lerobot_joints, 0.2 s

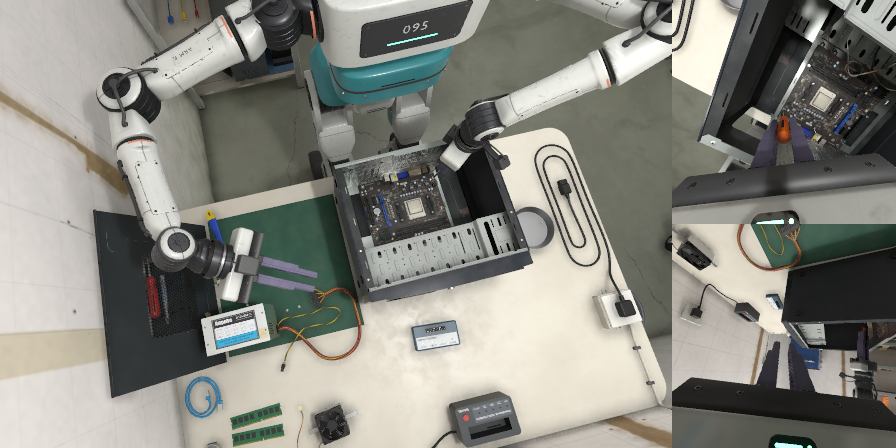R joints 80 77 -80 87 141 -60 -70, 531 -305 1020, 36 77 -53, -91 42 0, 16. L joints 117 21 -131 125 -79 52 127, 310 100 852, -6 0 -100, 60 -80 -4, 20. Torso joints 347. Base. Camera 609 -260 1802, -22 5 -97, 25 97 -1
{"right_j1.pos": 79.8, "right_j2.pos": 76.6, "right_j3.pos": -80.3, "right_j4.pos": 87.2, "right_j5.pos": 140.6, "right_j6.pos": -60.4, "right_j7.pos": -69.8, "right_grip.pos": 12, "left_j1.pos": 117.0, "left_j2.pos": 21.0, "left_j3.pos": -130.7, "left_j4.pos": 125.2, "left_j5.pos": -79.3, "left_j6.pos": 51.6, "left_j7.pos": 127.1, "left_grip.pos": 16, "t1.pos": 347.1, "forward.pos": 0.0, "left.pos": 0.0, "turn_left.pos": 0.0}

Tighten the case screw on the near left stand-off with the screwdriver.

{"right_j1.pos": 79.8, "right_j2.pos": 76.6, "right_j3.pos": -80.3, "right_j4.pos": 87.2, "right_j5.pos": 140.5, "right_j6.pos": -60.4, "right_j7.pos": -69.7, "right_grip.pos": 12, "left_j1.pos": 117.1, "left_j2.pos": 20.8, "left_j3.pos": -130.6, "left_j4.pos": 125.2, "left_j5.pos": -79.3, "left_j6.pos": 51.7, "left_j7.pos": 127.2, "left_grip.pos": 0, "t1.pos": 347.1, "forward.pos": 0.0, "left.pos": 0.0, "turn_left.pos": 0.0}
